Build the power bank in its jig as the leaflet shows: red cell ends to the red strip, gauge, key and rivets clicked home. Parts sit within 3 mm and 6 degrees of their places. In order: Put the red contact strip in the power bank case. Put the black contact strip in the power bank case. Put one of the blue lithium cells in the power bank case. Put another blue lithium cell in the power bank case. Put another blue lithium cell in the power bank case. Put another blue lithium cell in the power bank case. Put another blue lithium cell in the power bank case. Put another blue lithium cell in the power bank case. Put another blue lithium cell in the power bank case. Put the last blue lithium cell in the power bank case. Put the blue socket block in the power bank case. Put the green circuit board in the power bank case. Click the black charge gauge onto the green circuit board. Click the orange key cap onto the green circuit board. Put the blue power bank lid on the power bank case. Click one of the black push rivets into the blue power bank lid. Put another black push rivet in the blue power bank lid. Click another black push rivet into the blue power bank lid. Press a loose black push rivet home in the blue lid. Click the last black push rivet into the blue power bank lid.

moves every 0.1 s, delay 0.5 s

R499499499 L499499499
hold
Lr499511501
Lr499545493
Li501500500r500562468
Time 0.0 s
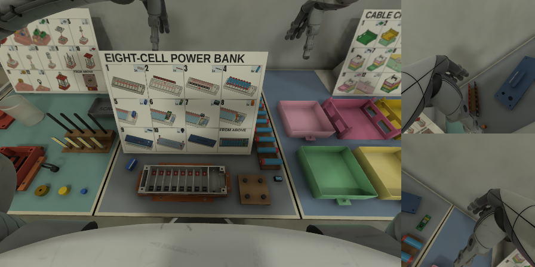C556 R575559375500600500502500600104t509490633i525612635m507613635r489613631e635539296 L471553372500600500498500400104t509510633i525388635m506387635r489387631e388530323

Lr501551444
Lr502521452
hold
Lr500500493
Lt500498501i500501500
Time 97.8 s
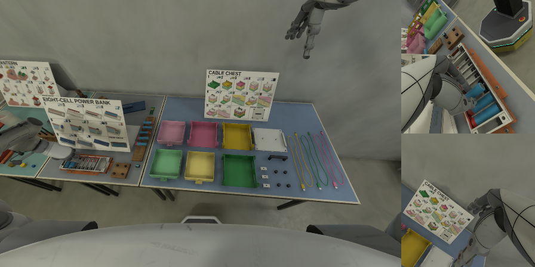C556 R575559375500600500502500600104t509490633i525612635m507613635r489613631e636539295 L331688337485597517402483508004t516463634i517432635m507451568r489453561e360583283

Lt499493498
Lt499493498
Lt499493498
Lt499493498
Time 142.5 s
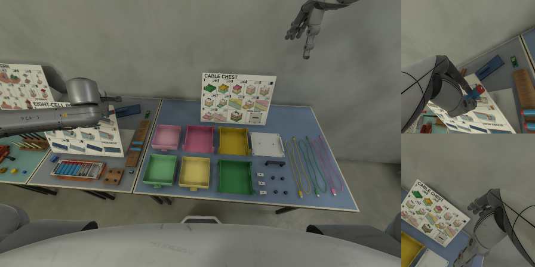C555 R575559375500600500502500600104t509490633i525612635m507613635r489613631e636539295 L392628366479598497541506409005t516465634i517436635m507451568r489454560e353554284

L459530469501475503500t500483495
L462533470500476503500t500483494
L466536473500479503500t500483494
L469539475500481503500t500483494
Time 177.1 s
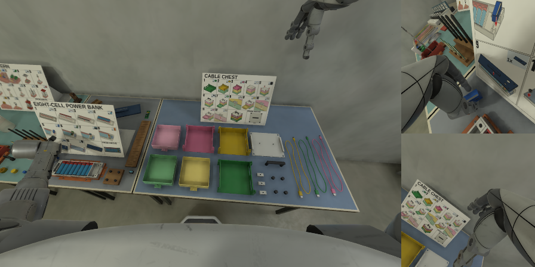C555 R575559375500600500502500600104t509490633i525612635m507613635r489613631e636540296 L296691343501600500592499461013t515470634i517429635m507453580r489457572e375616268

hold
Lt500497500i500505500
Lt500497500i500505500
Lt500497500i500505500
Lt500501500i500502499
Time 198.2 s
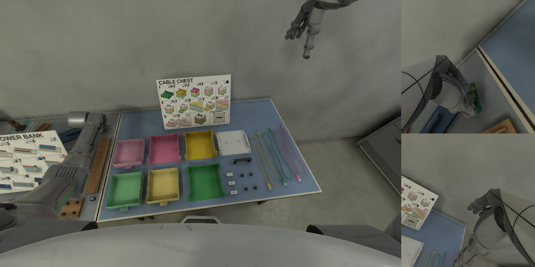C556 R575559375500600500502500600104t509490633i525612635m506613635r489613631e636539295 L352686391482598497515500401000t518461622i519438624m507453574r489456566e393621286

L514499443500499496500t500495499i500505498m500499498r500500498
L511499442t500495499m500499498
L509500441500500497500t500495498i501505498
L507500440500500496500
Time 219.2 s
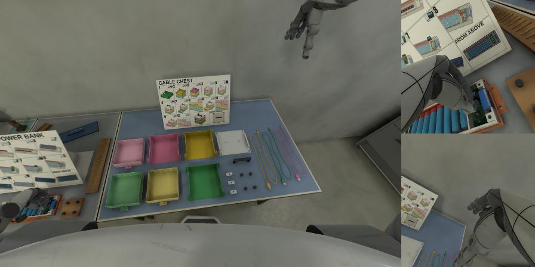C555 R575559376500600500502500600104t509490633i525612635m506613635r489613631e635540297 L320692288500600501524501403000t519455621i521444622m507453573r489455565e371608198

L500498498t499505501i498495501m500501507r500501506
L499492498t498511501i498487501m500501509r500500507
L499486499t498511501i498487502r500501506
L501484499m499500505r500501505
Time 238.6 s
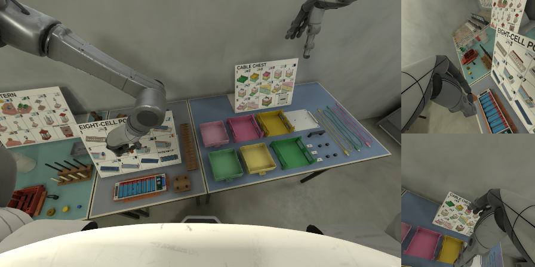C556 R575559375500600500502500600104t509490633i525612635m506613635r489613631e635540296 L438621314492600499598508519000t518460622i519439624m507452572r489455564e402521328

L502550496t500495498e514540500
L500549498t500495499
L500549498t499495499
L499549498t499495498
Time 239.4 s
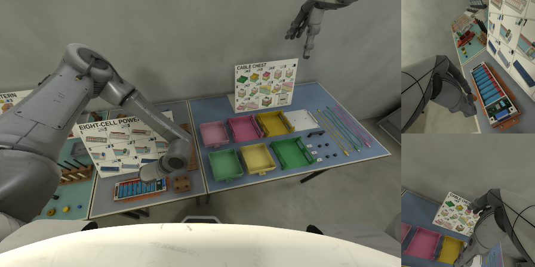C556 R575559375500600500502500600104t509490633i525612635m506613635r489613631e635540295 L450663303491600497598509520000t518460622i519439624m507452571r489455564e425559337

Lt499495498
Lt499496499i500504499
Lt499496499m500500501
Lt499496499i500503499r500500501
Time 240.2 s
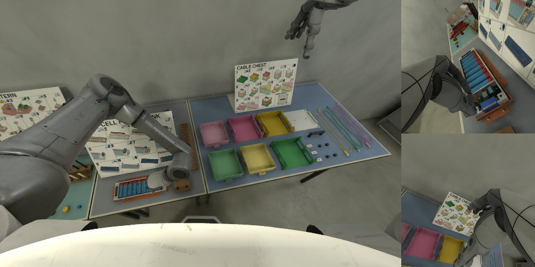C556 R575559375500600500502500600104t509490633i525612635m506613635r489613631e635540296 L450683303492600498598508520000t518460622i519440624m507452571r489455564e428576334

Lt499497499
Lt499497499
Lt499497499
L498501498500500503500t499497499
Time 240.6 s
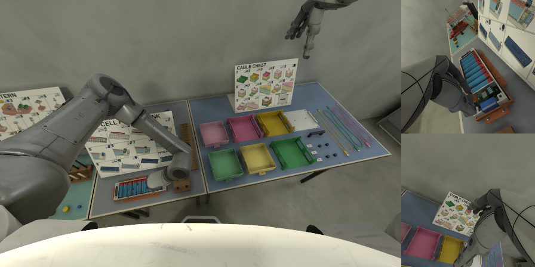C556 R575559375500600500502500600104t509490633i525612635m506613635r489613631e635540296 L449683303492600498598508520000t518460622i519439624m507452573r489455565e428576334

L497502498501500508500t499497499
L496504498501500510500t499497499r500500501
L497507498501500508500t499497499
L498509498501500505500t499497499
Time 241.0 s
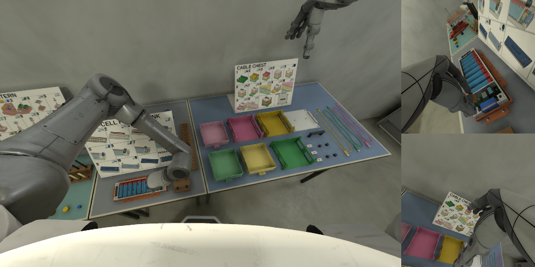C556 R575559375500600500502500600104t509490633i525612635m506613635r489613631e635540296 L449683303492600498598508520000t518460622i519439624m507452573r489455565e428576334

L498508499t499497499
L498507499t499497499
L499506499t499497499
L500504499t499497499
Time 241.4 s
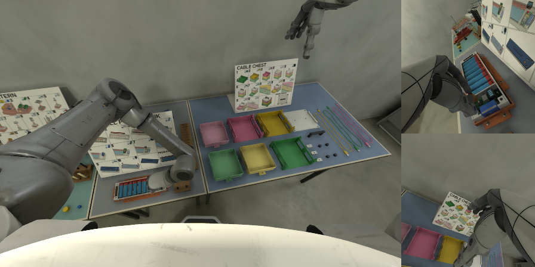C556 R575559375500600500502500600104t509490633i525612635m506613635r489613631e635540296 L448684303481598499596519520000t518460622i519439624m507452573r489455565e433579333

L500503499t499497499
Lt499497499
Lt499497499
Lt499497499
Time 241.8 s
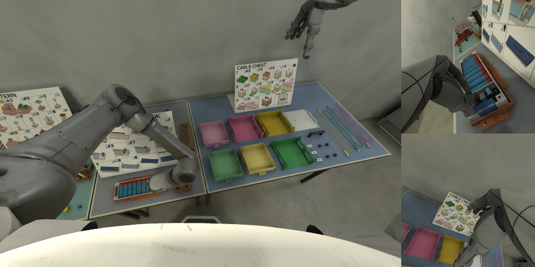C556 R575559375500600500502500600104t509490633i525612635m506613635r489613631e635540296 L447687303478598499595522520000t518460622i519439624m507452573r489455566e435583332

L500501500t499496499i501505498m500500499r500500499
L500500500t499496499
L500498499t499496499r500500498
L500497499t499496499m500500499
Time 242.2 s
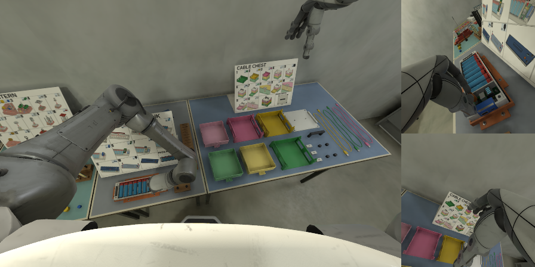C555 R575559375500600500502500600104t509490633i525612635m506613635r489613631e635540296 L447688303478598499595522520000t518460622i519439624m507452573r489455566e435584332

L499497499t499496498
L499498499t499496498
Lt499496498
Lt499496499
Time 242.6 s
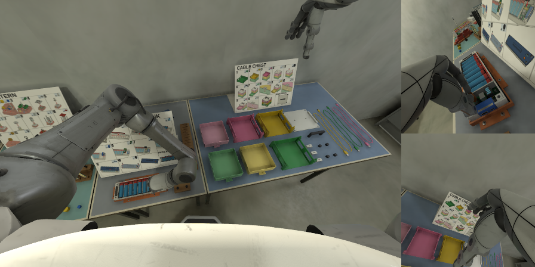C556 R575559375500600500502500600104t509490633i525612635m506613635r489613631e635540296 L447688303478598499596522520000t518460622i520439624m507452572r489455565e435583332

Lt499496499
Lt499496498
L500501500t499495498
L500502500t499495498
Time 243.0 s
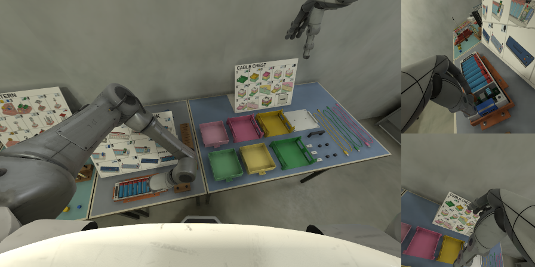C556 R575559375500600500502500600104t509490633i525612635m506613635r489613631e635540296 L448687303478598499596521520000t518460622i520439624m507452572r489455563e435583332

L499502499t499496499
L499502499t499496499
L499503499t499495498
Lt499495498
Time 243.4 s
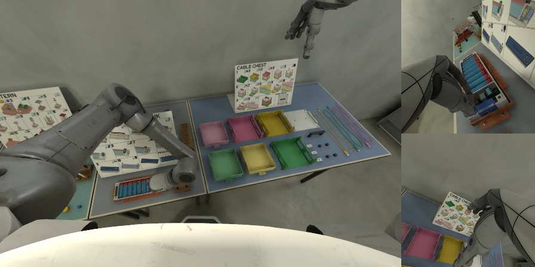C556 R575559375500600500502500600104t509490633i525612635m506613635r489613631e635540296 L448687303478598499596521520000t518460622i520440624m507452572r489455563e435583332

Lt499495498
Lt499495498
Lt499495498
Lt499495498
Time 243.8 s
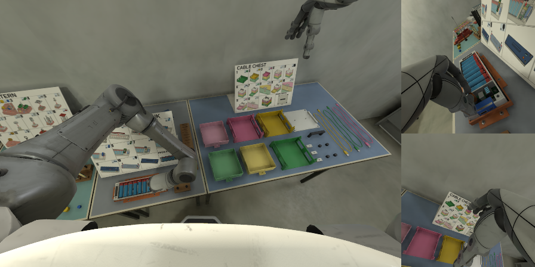C556 R575559375500600500502500600104t509490633i525612635m506613635r489613631e635540296 L448688303478598499596521520000t518460622i520440624m507452572r489455563e435583332

Lt499498499i500502499
Lt500500501i500501500
Lt500501500i500499500
Lt500501500
Lt500502500i500497500m500500501r500500501
Lt499505500i499494500m500501504r500501504
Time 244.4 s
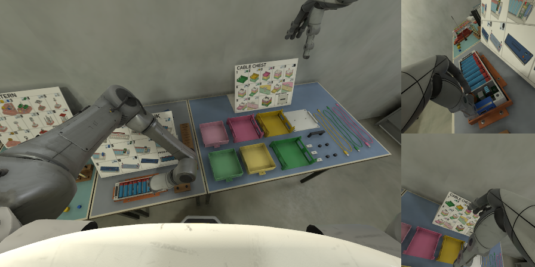C556 R575559375500600500502500600104t509490633i525612635m506613635r489613631e635540296 L448689303478598499596521520000t518460622i520439624m507452572r489455563e435584332

Lt499505500i499494500m500501506r500501506
Li499496500m500500506r500501505
Lr500500503
Lm500500502r500500502
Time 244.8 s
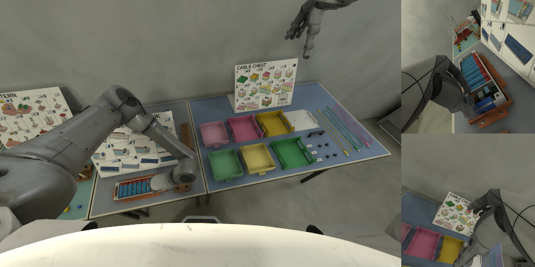C556 R575559375500600500502500600104t509490633i525612635m506613635r489613631e635540296 L448689303478598499596521520000t518461622i520439624m507452572r489455563e435584332

hold
Lm500500501
L499496499
L499490499500500499500
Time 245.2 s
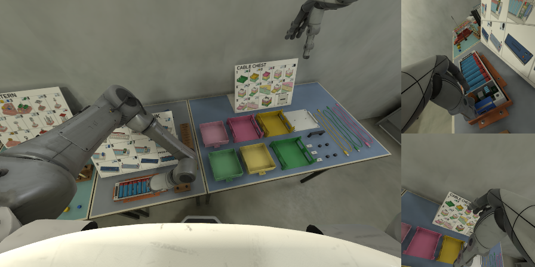C556 R575559375500600500502500600104t509490633i525612635m506613635r489613631e635540296 L448689303478598499596521520007t517466623i518432624m507453578r489456570e435584332

L498488499500500495500
L497491498500500490500
L496493497501500487500
L496494497501500487500
L498496498500500490500
L499498499
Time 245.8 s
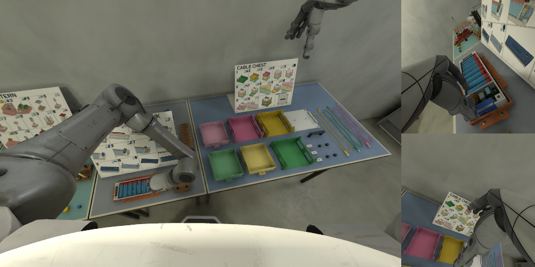C556 R575559375500600500502500600104t509490633i525612635m506613635r489613631e635540296 L448687303479598499596521520008t517466623i518432624m507453580r489456571e435582332

hold
hold
Lt501496500i500504500
L499501499500499500500t501494500i500505500
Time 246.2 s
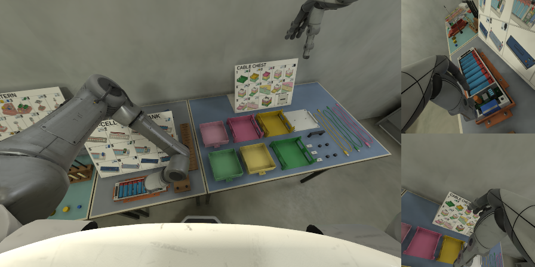C556 R575559375500600500502500600104t509490633i525612635m506613635r489613631e635540296 L447684302496600500598504520008t517466623i518432624m507453580r489456571e425576334

L499502499i501505500
L499502499t501494500i501505500
L499502499t501494500i501505500
L499502499t501494500i500505500
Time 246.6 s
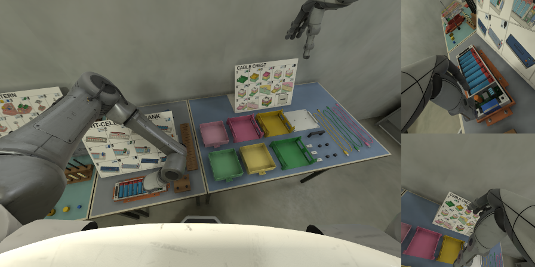C556 R575559375500600500502500600104t509490633i525612635m506613635r489613631e635540295 L448683302500600500598500520008t517466623i518432624m507453580r489456571e423575334

L499504499i500505500
L499506499t500496498i500504498
L499507499t501492497i502508496m500500497r500500498
L499508499t501495498i501504498r500500497
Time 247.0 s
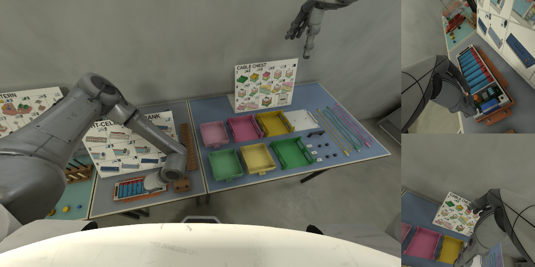C556 R575559375500600500502500600104t509490633i525612635m506613635r489613631e635540296 L448684302500600500598500521000t518460623i519438624m507453580r489456571e423575334

L499507499m500500496r500500497
L499507499m500500497r500500497
L500509499t500494498i500505498
L500510499t501490496i501509496m500500498r500499498
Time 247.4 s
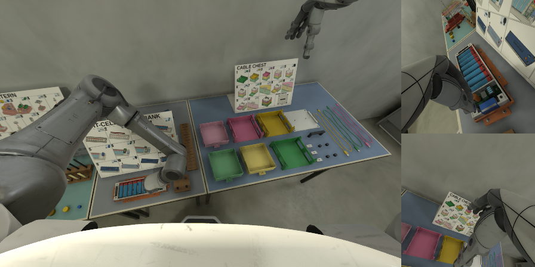C556 R575559375500600500502500600104t509490633i525612635m506613635r489613631e635540295 L448685302500600500598501521000t519455623i519442625m507453580r489456571e423577333

Lt501487495i502511495m500500497r500499497
L499509499t501487496i502511496m500500497
Lt501488497m500500497r500499497
Lt501488497m500500497r500499497
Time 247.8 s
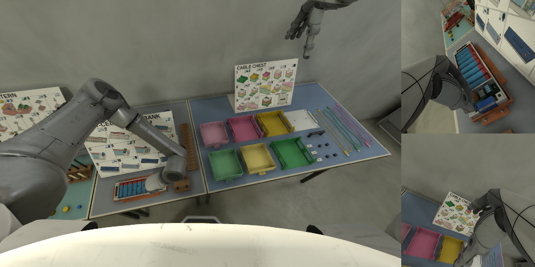C555 R575559375500600500502500600104t509490633i525612635m506613635r489613631e635540296 L447689303499600500598501521000t519455622i520443623m507453575r489456567e424579333

L499508499t501488497
L499503499t501488497m500499498r500499498
L499497499t501488496
L499488499t501488496
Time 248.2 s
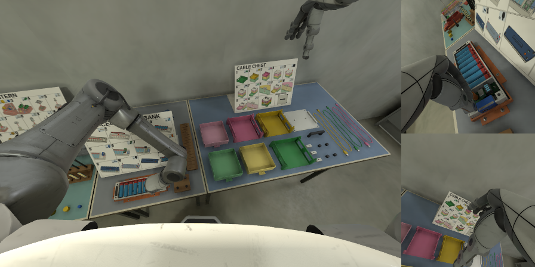C555 R575559375500600500502500600104t509490633i525612635m506613635r489613631e635540296 L447689303499600500598501521000t519454621i520444621m507453572r489455564e424579333

L499480499t501488495
L500480499t501488495m500500499
L500486498t501488495
L499493499t501488495e502493502
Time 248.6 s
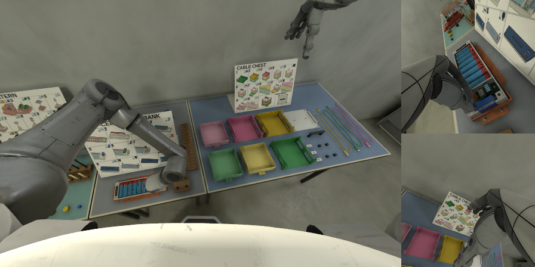C555 R575559375500600500502500600104t509490633i525612635m506613635r489613631e635540296 L447689303499600500598501521000t519454621i520444622m507452569r489454561e423579333

Lt501488495
L499500499t501488495
Lt502489495
Lt501495497i501505497m500499498r499499498
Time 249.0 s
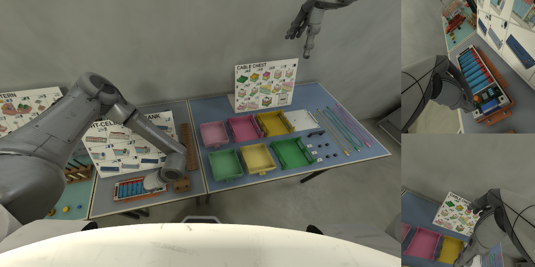C556 R575559375500600500502500600104t509490633i525612635m506613635r489613631e635540295 L448682302500600500598500521000t519454622i520443624m507452568r489453560e423574334

Lt500499499i500501499m500499500r500500499
Lt500500501i500499501m500500501
Lt498509507i499486509m499504513r500500501
Lt494527513i499467514m498497539r500501504
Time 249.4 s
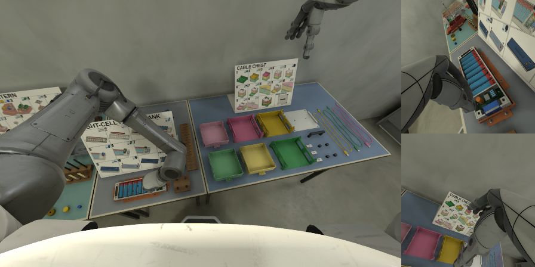C556 R575559375500600500502500600104t509490633i525612635m506613635r489613631e635540295 L448681302500600500598501521000t519454622i520443624m507452567r489453560e423573334

Lt491547510i503452508m498461561r500501507
Li505466501m500433550r500503509
Lt496525497i503481496m501444523r500501506
Lt498513497i504493498m501475504r500501505
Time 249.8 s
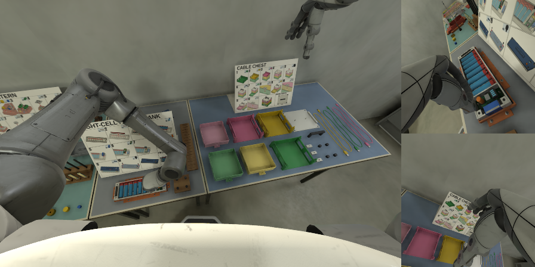C556 R575559375500600500502500600104t509490633i525612635m506613635r489613631e635540296 L448681302500600500598501521000t519455623i520442624m507451567r489453559e423573334

Lm501492500
Li502499500
L499495499t501495501i500506501m500504500
L499487499t501491501i500511501m500509500
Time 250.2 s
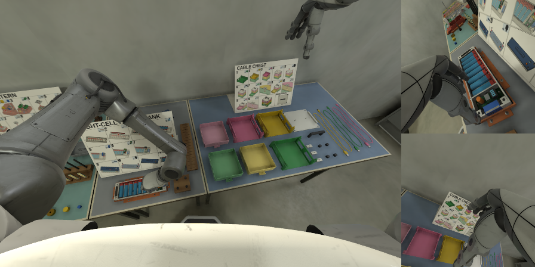C556 R575559375500600500502500600104t509490633i525612635m506613635r489613631e635540295 L448681302500600500598501521077t510498636i522394637m506416632r489455566e423573334

L499476500t502489500i500512500m500511499
L499466501t502490500i500510500m500510500
L498456502500501500500t502490500i500509500m500510500
L498446505500503500500t502490500i500510500m500511500
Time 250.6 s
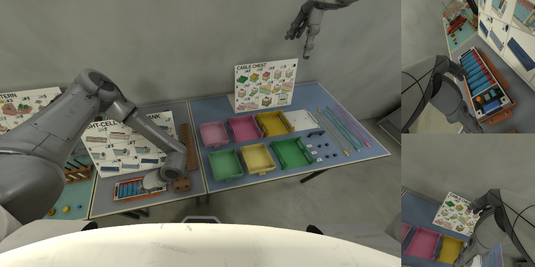C556 R575559375500600500502500600104t509490633i525612635m506613635r489613631e635540295 L448681302500600500598501521104t509510633i526387635m507388636r489456571e423573334

L496440511500504500500t502490500i500510500m500511500
L495439517500506500500t502490500i500510500m500510500
L493443524500508500500t502490500i500511500m500510500e485442493
L491446531500510500500t502490500i500511500m500510500e483443488
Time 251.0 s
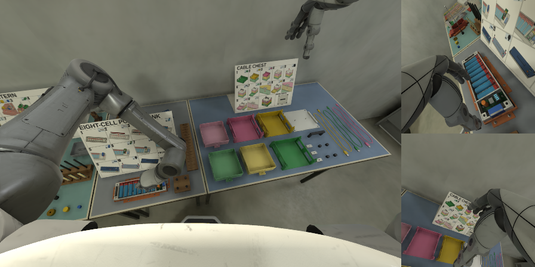C556 R575559375500600500502500600104t509490633i525612635m506613635r489613631e635540295 L448671303500600500598500521081t511498634i525401635m507400635r489456571e421565336

L489452538500512501500t501491500i500511500m500511500e480448485
L487459545500515501500t501491500i500505500m500505500e480455482
L486467551500517500500t500498500i500504500m500504500e479464481
L485474555500518500500t500497500e481474483
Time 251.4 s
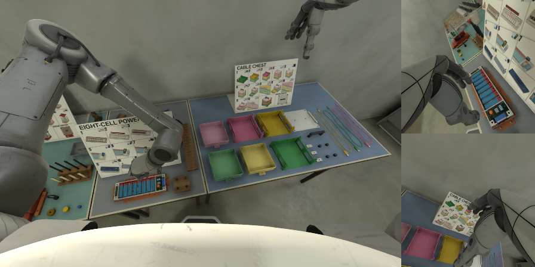C556 R575559375500600500502500600104t509490633i525612635m506613635r489613631e635540295 L446647308500600500599500515054t513485634i525414636m507415635r489456571e416543336

L484481558501519500500i500503499m500502499e484482486
L483489559501519500500t500493499i500504499m500504499r500500498e487490490
L483495560501520500500t500499500i500499500m501500500r500501500
L484499561502520500500m500499500
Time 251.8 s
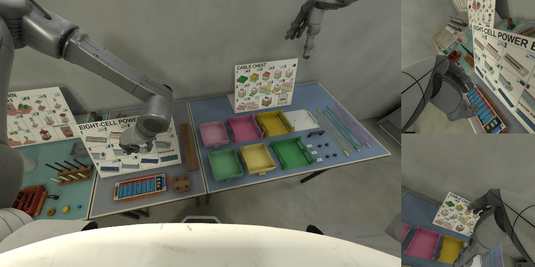C556 R575559375500600500502500600104t509490633i525612635m506613635r489613631e635540296 L443626324500600500600500497030t515473634i526427636m507427635r489456571e407520330

L484504560502520500500m500498501r500500501
L484509558502520500500
L484516555502518500500
L485522552502517500500e503523509
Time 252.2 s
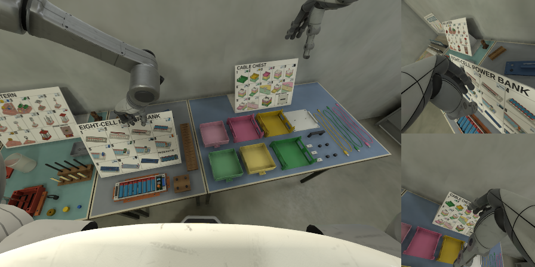C556 R575559375500600500502500600104t509490633i525612635m506613635r489613631e635540296 L437618349501600499595499470023t515469634i526431635m507430635r489456571e399511324

L487529548502516499500e505528511
L489535543502515499500
L489540536502513500500
L491545530502510500500
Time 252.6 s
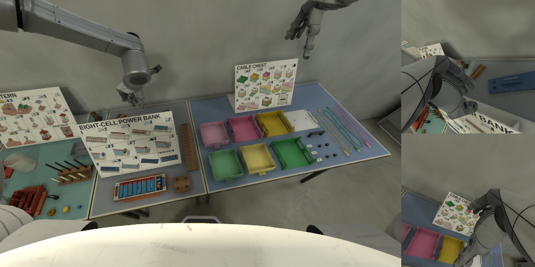C556 R575559375500600500502500600104t509490633i525612635m506613635r489613631e635540295 L431620375500600498582499443025t515470634i526429635m507428636r489457571e396515323

L493548524502508499500
L495550517502506499500
L496551512502505500500
L497552508502504500500
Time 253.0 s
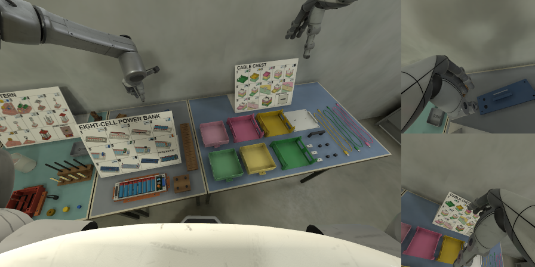C556 R575559375500600500502500600104t509490633i525612635m506613635r489613631e635540295 L425631397500600498566499425025t515470634i525429635m507428636r489457571e397525327

L499551504
L500550501
L500544499
L499533498
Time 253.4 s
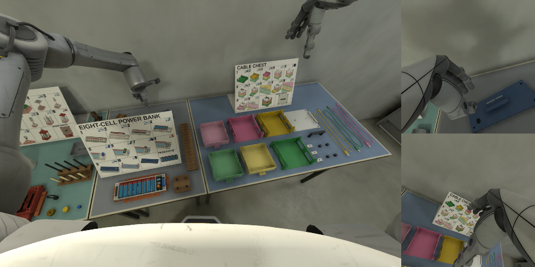C556 R575559375500600500502500600104t509490633i525612635m506613635r489613631e635540295 L423649407500600498557498418025t515470634i526429635m507428636r489457571e401543331

L500520498
L501509498
hold
hold
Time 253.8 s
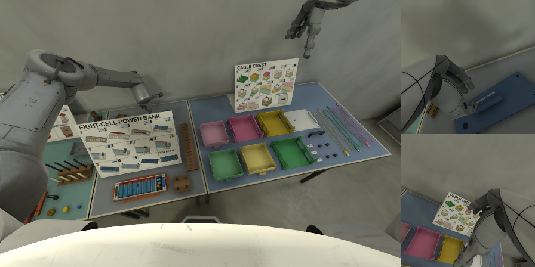C556 R575559374500600500502500600104t509490633i525612635m506613635r489613631e635539295 L422673411500600499554499416025t515470634i526429635m507428636r489457571e408562332

hold
hold
L500499497
hold
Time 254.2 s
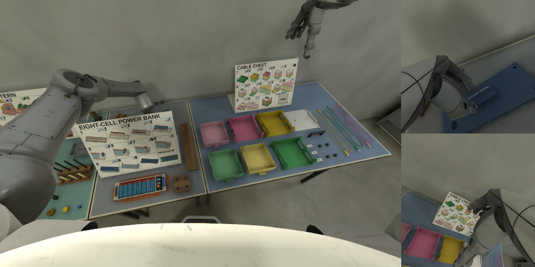C556 R575559374500600500502500600104t509490633i525612635m506613635r489613631e635539295 L422683411500600500554499416025t515470634i526429635m507428636r489457571e412571331

hold
L502505498500501500500
L503512498
L502514498500501500500
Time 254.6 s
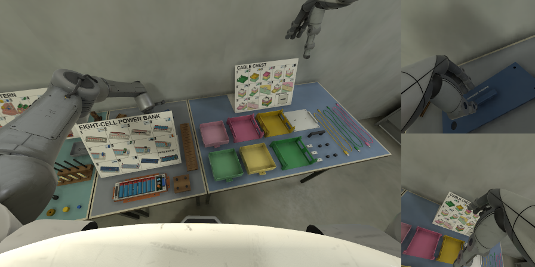C556 R575559375500600500502500600104t509490633i525612635m506613635r489613631e635540295 L422683411500600500554500416025t515470634i526429635m507428636r489457571e412571331

L500512499
L500511498
L500508498
hold
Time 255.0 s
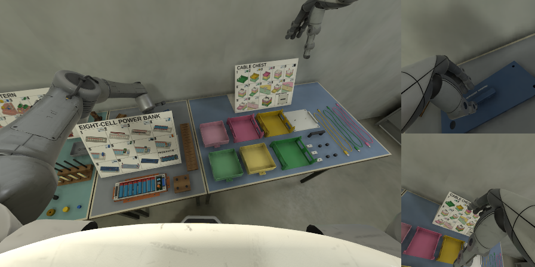C556 R575559375500600500502500600104t509490633i525612635m506613635r489613631e635540295 L423685411500600500553500415025t515470634i526429635m507428636r489457571e412572331

L500500498
hold
hold
Lt501497500i500503500m500504500
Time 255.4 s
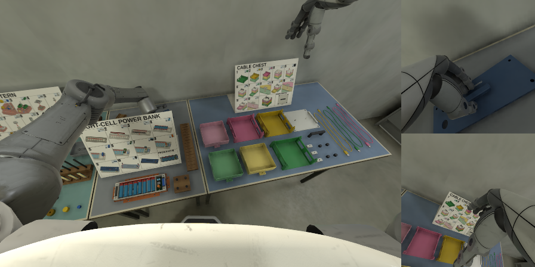C556 R575559375500600500502500600104t509490633i525612635m506613635r489613631e635540295 L423691411500600500552499415025t515470634i526429635m507428636r489457571e415578330

Lt501495500i500505500m500505500
Li500505500m500506500
Lt501496500i500505500m500505500
Lt501496500i500505500m500505500
Li500505500m500500499
Lt500501500i500506500m500499500
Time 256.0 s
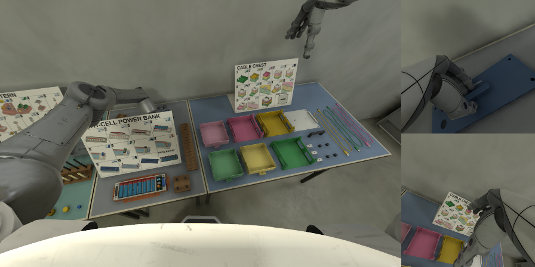C556 R575559375500600500502500600104t509490633i525612635m506613635r489613631e635540295 L423691411500600500552500415024t515470634i526429635m507430636r489457571e416580330

Lt500496499i499502499m500503499
Lt501490497i499503498m500506498r500500497
Lt502485495i499504497m500507497
Lt501486496i499505498r500500497
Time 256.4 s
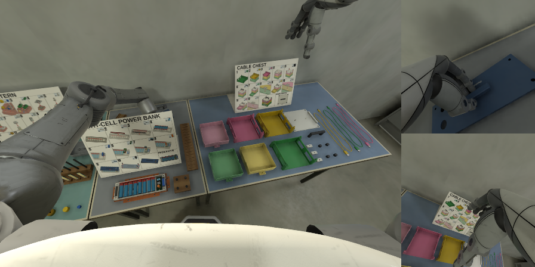C556 R575559375500600500502500600104t509490633i525612635m506613635r489613631e635540295 L423691411500600500552500415012t516465634i526436636m507436636r489457571e416580330

Lt501488496i499506498m499506498r500500497
Lt501488497r500500497
Lt501488497r500500497
Lt501488496r500499497
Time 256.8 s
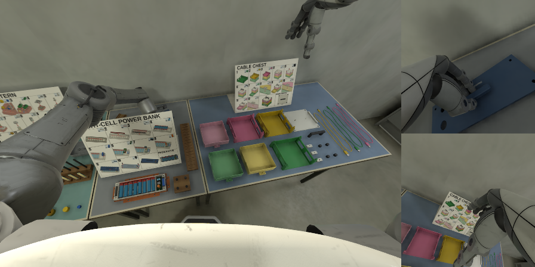C556 R575559375500600500502500600104t509490633i525612635m506613635r489613631e635540295 L423691411500600500552500415011t516465634i525438635m507438635r489457571e416580330

L500496498t501488496r500499497
L500489498t501488496r500499497
L499480498t501488496
L499474498t501488496r500499498
